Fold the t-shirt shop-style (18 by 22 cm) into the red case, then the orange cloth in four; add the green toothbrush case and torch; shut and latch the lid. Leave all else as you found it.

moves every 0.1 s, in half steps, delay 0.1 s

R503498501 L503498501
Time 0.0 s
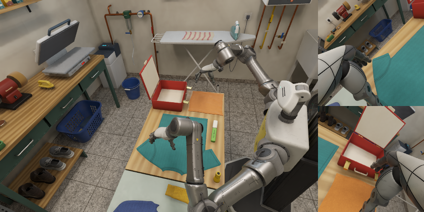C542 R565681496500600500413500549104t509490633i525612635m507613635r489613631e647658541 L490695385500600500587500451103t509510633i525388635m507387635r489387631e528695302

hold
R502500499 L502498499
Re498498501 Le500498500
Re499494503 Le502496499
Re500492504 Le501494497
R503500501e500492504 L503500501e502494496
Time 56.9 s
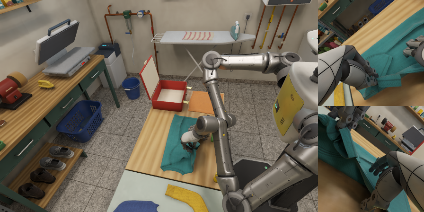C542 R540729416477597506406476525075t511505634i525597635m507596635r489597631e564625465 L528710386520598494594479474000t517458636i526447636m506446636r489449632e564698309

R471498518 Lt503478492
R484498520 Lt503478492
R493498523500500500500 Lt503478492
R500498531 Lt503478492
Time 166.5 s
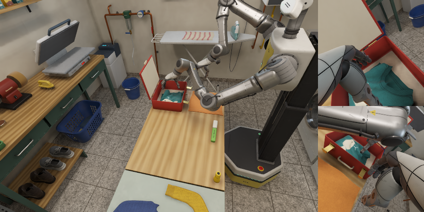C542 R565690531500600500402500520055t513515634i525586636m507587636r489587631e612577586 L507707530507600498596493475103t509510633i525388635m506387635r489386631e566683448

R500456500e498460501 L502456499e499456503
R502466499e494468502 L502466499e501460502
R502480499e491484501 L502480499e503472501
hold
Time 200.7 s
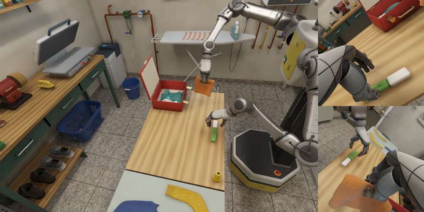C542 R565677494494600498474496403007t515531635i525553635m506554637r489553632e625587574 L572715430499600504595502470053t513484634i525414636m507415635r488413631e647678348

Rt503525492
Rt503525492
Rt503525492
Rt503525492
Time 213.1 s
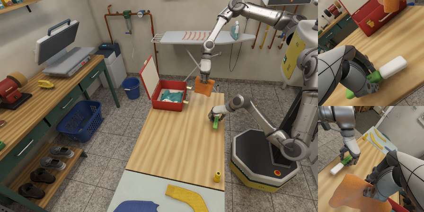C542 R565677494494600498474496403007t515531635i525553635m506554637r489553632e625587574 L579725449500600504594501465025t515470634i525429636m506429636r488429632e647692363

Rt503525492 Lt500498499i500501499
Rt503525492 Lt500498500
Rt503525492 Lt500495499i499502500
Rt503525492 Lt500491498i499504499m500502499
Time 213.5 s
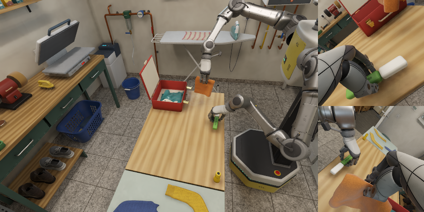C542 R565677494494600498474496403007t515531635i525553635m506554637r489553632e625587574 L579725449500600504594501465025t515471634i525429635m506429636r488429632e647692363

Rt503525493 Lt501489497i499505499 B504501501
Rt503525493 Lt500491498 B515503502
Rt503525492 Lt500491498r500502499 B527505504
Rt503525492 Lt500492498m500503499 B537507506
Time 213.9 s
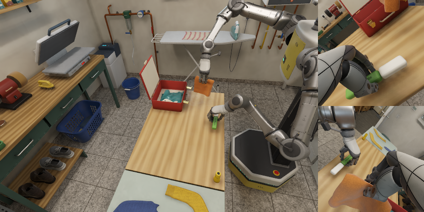C542 R562676494494600498475496403007t515531635i525553635m506554637r489553632e622587574 L576724449500600504594502465024t515470634i525429635m506429635r488429632e645692364

Rt503525492 Lt500492498 B543508507
Rt503525492 Lt500492498m500502499r500501500 B545508507
Rt503525492 Lt500492498 B541507507
Rt503525492 Lt500492498 B533506506
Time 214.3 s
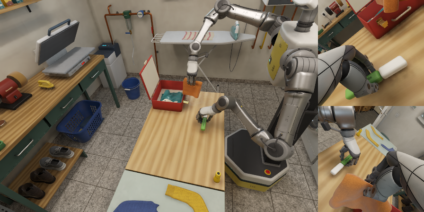C542 R541678493495600497477496403007t515531635i525553635m506554637r489553632e603587575 L557725449500600504594501467024t515470634i525429635m506429635r488429631e629692365

Rt503525493 Lt500491498 B521504504
Rt503525493 Lt500491498
Rt503525492 Lt500491498m500503499
Rt503525492 Lt500491498
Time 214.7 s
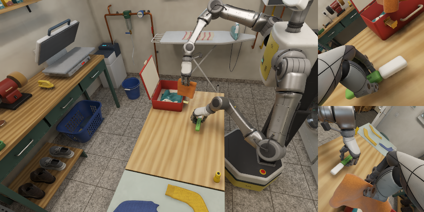C542 R534678492495600497478496403007t515531635i525553635m506554637r489553632e592586575 L550725448500600504595501468024t515470634i525429635m506429635r488429631e621692365

Rt503525492 Lt500491498
Rt503525492 Lt500491498
R497502502t503525492 Lt500491498
Rt503525492 Lt500491498
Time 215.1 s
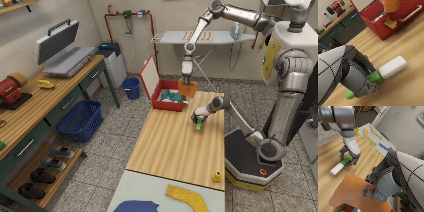C542 R535677493494600497478496403007t515531635i525553635m506554637r489553632e592587575 L550725448500600504595501468024t515470634i525429635m506429635r488429631e621692365

Rt503525492 Lt500492498
Rt503525493 Lt500492498m500502499
Rt503525493 Lt500492498
Rt503525492 Lt499492498
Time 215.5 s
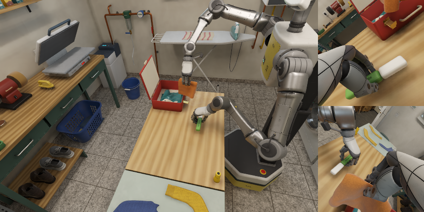C542 R535677493494600497478496403007t515531635i525553635m506554637r489553632e592587575 L550725448500600504595501468024t515470634i525429635m506429635r488429631e621692365

Rt503525492 Lt500491498
Rt503525492 Lt500490498
Rt503525492 Lt499490498
Rt503525492 Lt499491498r500502499
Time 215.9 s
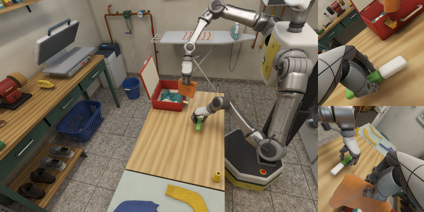C542 R535677493494600497478496403007t515531635i525553635m506554637r489553632e592587575 L550725448500600504595501468024t515469634i525429635m506429635r488429631e621692365

Rt503525492 Lt499492498
Rt503525492 Lt499493498i500504499
Rt503525492 Lt499493499m500502500r500501500
Rt503525493 Lt499493499
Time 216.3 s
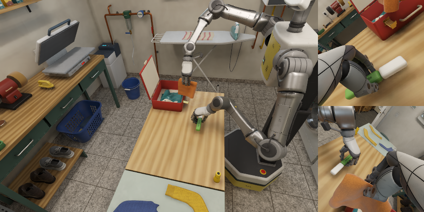C542 R535677493494600497478496403007t515531635i525553635m506554637r489553632e592587575 L550725448500600504595501468024t515470634i525429635m506429635r488430631e621692365

Rt503525493 Lt499493499i500503500
Rt503525492 Lt499495499i500502500m500501500
Rt503525492 Lt499496499r500501500
Rt503525492 Lt499497499i500501500
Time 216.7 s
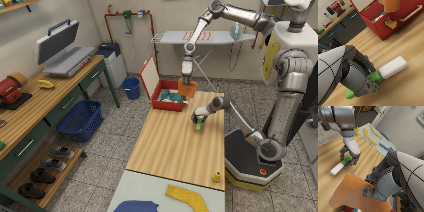C542 R535677493494600497478496403007t515531635i525553635m506554637r489553632e592587575 L550725448500600504595501468024t515470635i525429636m506429636r488429631e621692365

Rt503525492 Lt499498499
R500498500t503525492 Lt499498499
R491498496498500501500t503525492 Lt499498499m500500499
R479498492497500502500t503525492 Lt500498500
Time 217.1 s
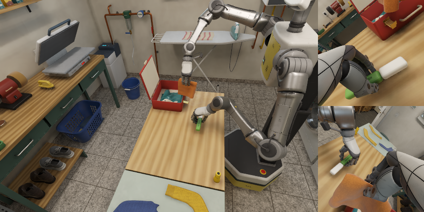C542 R534677492494600497478496403007t515531635i525553635m506554637r489553632e592587574 L550725448500600504595501468025t515471634i525429636m506429636r488429631e621692365

R466498488495502503500t503525493 Lt500498500
R454500484495502503500t503525493 Lt500494499i499503499m500501500
R452500481493502504500t503525492 Lt500493498m500502500
R454500479493502504500t503525492 Lt500494499
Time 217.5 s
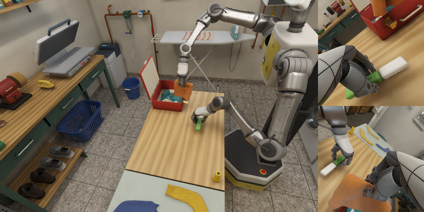C542 R526678489493600494477493403007t515531635i525553635m506554637r489553632e589591572 L550725448500600504595501468025t515471634i525429636m506429635r488429631e621692365

R456500478493502504500t503525492 Lt500496499
R456500478493502504500t503525492 Lt500496499
R457502477493502504500t503525493 Lt500496499m500501500
R455504474493502504500t503525493 Lt500496500i500502500
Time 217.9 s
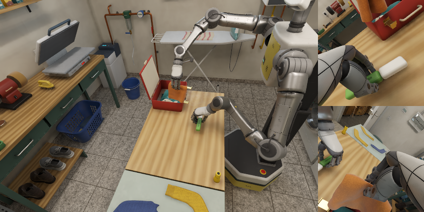C542 R515678484491599489476487404007t515531635i525553635m506555637r489553632e586599566 L550725448500600504595501468025t515471634i524429635m506429635r488429631e621692365

R455512469493500504500t503525493 Lt500496500
R455518467492500503500t503525493 Lt500496499
R461524472492500503500t503525492 Lt500497499
R468528480493500504500t503525492 Lt499497499i500501499
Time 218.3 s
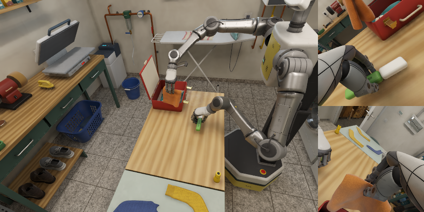C542 R505681477490598484476482405007t515531635i525554636m506555637r489553632e582609557 L550725448500600504595501468025t515471635i525429636m506429635r488429631e621692365

R482536495493500504500t503525493 Lt499498499
R495544508493500504500t503524493 Lt500498500
R505548518490500504500t503524493 Lt500498500
R509546525490500504500t503524493 Lt500493499i500503500
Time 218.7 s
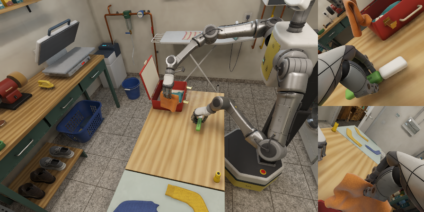C542 R501690476488597480477477405007t515531635i526554636m506555637r489553632e581620552 L550725448500600504595501468026t515471634i525429635m506429635r488430631e621692365

R512532535492500503500t503524493 Lt500492498
R513518544491500501500t503524493 Lt500495499
R517510553491500501500t503524493 Lt500496499i500502499
R519510559491500501500t503524493 Lt500497499
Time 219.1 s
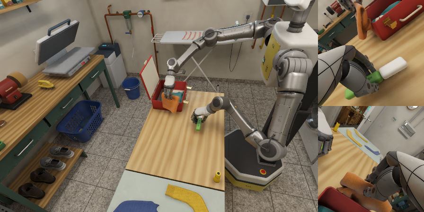C542 R503697483487596473477471407007t515531635i526554636m506555637r489553632e584628559 L550725448500600504595501468025t515470634i525429636m506429635r488429631e621692365

R519512559491500501500t503524493 Lt500497499
R518516555491500501500t503524493 Lt500497500i500501500
R518522550493500500500t503524493
R515526547493500500500t503524493 Lt500494499i499502500
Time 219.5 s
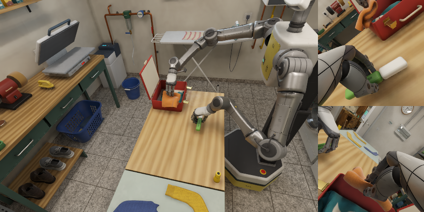C542 R506700495486594468477465409007t515531635i526554636m506555637r489553632e588632571 L550725448500600504595501468025t515471635i525429635m506429635r488429631e621692365

R514532545493498500500t503524493 Lt500495499
R513534544493498500500t503524493 Lt500496499
R513536544493500500500t503524493 Lt500497499
R514538541493500500500t503524493 Lt500498499
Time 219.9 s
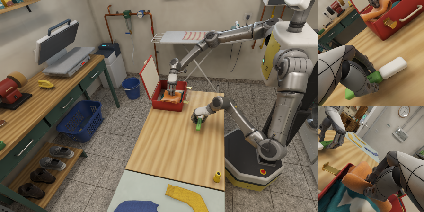C542 R509707504486592463478461411007t515531635i526554636m506555638r489553632e592639576 L550725448500600504595501468025t515470635i524429636m506429635r488429631e621692365

R513538539t503524493 Lt500498499i500501499
R515536538496500500500t503524493 Lt500498500
R515536538t503524493
R512538535497500502500t503524493 Lt500493499i500503500
